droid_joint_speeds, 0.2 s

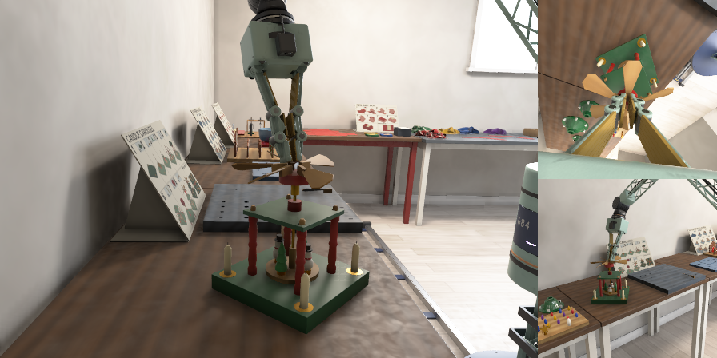R joints -11 42 82 26 62 70, 849 301 265, -14 37 -92, -95 -30 2, 7. Torso joints 149. Camera 917 1035 381, -4 -97 -22, -100 3 3

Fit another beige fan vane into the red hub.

[0.00, 0.00, 0.00, 0.01, 0.00, -0.01, 0.88, 0.000]
